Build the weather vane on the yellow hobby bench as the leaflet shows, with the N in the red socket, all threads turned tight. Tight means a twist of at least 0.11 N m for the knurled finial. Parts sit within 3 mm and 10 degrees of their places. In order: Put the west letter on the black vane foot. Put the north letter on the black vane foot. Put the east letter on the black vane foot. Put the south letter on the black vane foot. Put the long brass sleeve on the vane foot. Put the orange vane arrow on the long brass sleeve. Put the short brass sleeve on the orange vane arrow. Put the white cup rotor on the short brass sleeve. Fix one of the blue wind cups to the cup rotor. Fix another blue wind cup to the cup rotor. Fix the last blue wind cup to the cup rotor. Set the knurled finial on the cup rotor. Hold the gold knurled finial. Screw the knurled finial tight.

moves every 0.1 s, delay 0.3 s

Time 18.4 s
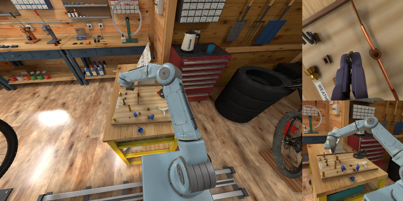C548 R465642416514585550596501473003e522567351

R551493488499528500500e518486493
R551494488500527499500e518487493
R550495489500525499500e519489494
R546499491500521500500
R535503494500513500500
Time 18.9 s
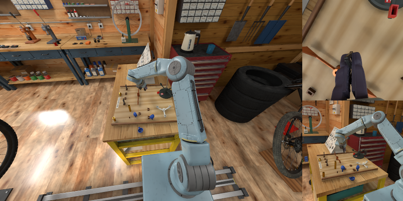C548 R493637410536586537570501429003e532557347

R523506497500506500500
R511505499
R503502500500501500500
hold
hold
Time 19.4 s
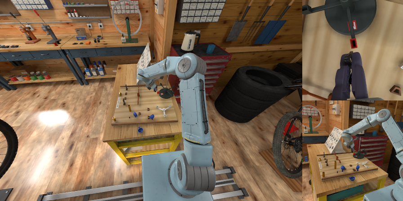C548 R512638406545585526549501413003e541553344

R501500500
R502501501
R504501502
R505501503
R505501503
R505501502
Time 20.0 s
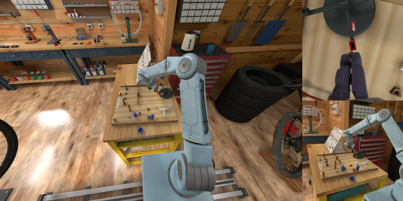C548 R513638406545585526548501412003e541553345

R505501502
R505501502
R505502503
R505502503
R505501502
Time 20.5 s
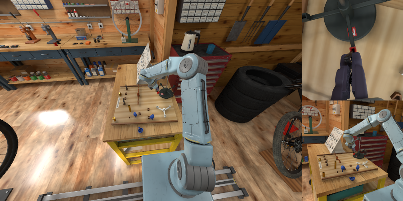C548 R516639408545585526548501412003e543554345

R503501501
R501502501
R500504501
R500505500
R500506500
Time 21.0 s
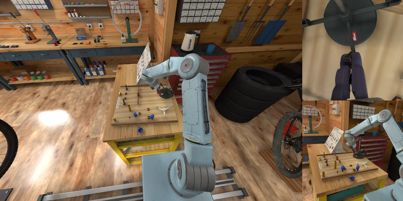C548 R518640409545585526548501412003e544554345

R500506500
R500506500
R500505500e503505503
R500504500
hold
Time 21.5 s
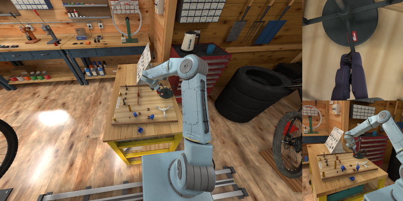C548 R518642409545585526548501413003e544555346

hold
R500500500
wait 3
R500500500500500500510
R500500500500500500507
hold
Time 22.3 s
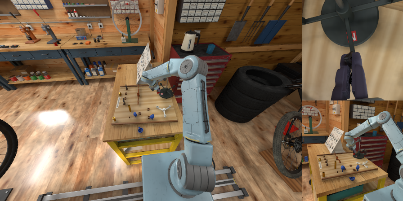C548 R518643409545585526548501412003e544556347

hold
hold
R500501499
R500500497
R497494496
R493485495
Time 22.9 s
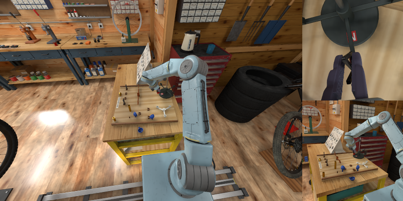C548 R518643409545585526548501412013e544556347

R488477493
R485473491500500500507
R481478490499504500500
R478487489499508501500
R482496492499509502500
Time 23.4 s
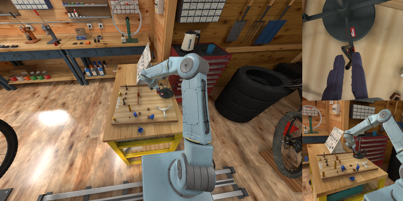C548 R515638406545585526548501412013e543553344

R489500495499509501500e493506505
R494501498500506501500
hold
hold
hold
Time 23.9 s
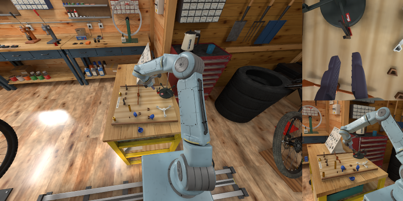C548 R506631402546587519537500407020e536551343

hold
hold
R500498500
R500492500e499493500
R500484500e499484500
R500478500e499479500
